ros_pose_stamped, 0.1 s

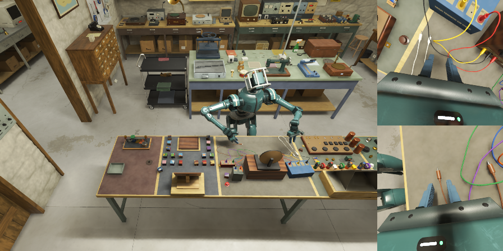R 320 -235 859, 16 62 -77, 97 -25 -1, 31. L 555 225 982, 31 3 -95, 11 -99 0, 31. Base. Camera 1552 -1057 2500, -69 16 -71, 25 97 -2
right_pose: {position: {x: 0.3200, y: -0.2347, z: 0.8590}, orientation: {x: -0.744, y: -0.574, z: -0.268, w: 0.212}}
right_gripper: {position: 0.0315}
left_pose: {position: {x: 0.5550, y: 0.2249, z: 0.9824}, orientation: {x: -0.986, y: -0.053, z: -0.157, w: 0.008}}
left_gripper: {position: 0.0311}
base: {forward: 0.0000, left: 0.0000, turn_left: 0.000}

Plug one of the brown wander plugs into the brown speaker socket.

right_pose: {position: {x: 0.3212, y: -0.2246, z: 0.8495}, orientation: {x: -0.743, y: -0.575, z: -0.268, w: 0.213}}
left_pose: {position: {x: 0.5551, y: 0.2249, z: 0.9825}, orientation: {x: -0.986, y: -0.053, z: -0.157, w: 0.008}}
base: {forward: 0.0001, left: 0.0000, turn_left: 0.000}
